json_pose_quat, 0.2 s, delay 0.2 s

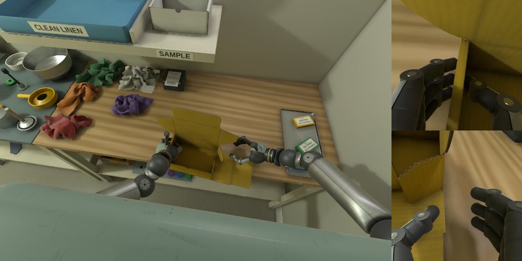R 503 -117 48, 29 83 -48, 95 -20 23, 42, tips 0 -33 145, 23 27 146, 0 27 146, -23 27 146. L 484 174 46, 72 1 -70, -2 -100 -3, 4, tips 0 14 143, 23 -7 146, 0 -8 146, -23 -9 146. Base. Head 8 59. Camera 121 9 813, 51 8 -86, 15 -99 0
{"right": {"position": [0.503, -0.117, 0.048], "rotation": [0.237, -0.627, -0.587, -0.454], "gripper": 0.042, "thumb": [0.000, -0.033, 0.145], "index": [0.023, 0.027, 0.146], "middle": [0.000, 0.027, 0.146], "ring": [-0.023, 0.027, 0.146]}, "left": {"position": [0.484, 0.174, 0.046], "rotation": [0.011, -0.921, 0.014, -0.390], "gripper": 0.004, "thumb": [0.000, 0.014, 0.143], "index": [0.023, -0.007, 0.146], "middle": [0.000, -0.008, 0.146], "ring": [-0.023, -0.009, 0.146]}, "base": [0.000, 0.000, 0.000], "head": [0.147, 1.028]}

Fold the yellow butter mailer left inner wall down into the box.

{"right": {"position": [0.524, -0.109, 0.044], "rotation": [0.193, -0.631, -0.598, -0.456], "gripper": 0.037, "thumb": [0.000, -0.030, 0.145], "index": [0.023, 0.028, 0.147], "middle": [0.000, 0.029, 0.147], "ring": [-0.023, 0.028, 0.147]}, "left": {"position": [0.482, 0.174, 0.040], "rotation": [0.015, -0.919, 0.007, -0.394], "gripper": 0.001, "thumb": [0.000, -0.003, 0.135], "index": [0.023, 0.002, 0.142], "middle": [0.000, 0.002, 0.142], "ring": [-0.023, 0.002, 0.141]}}
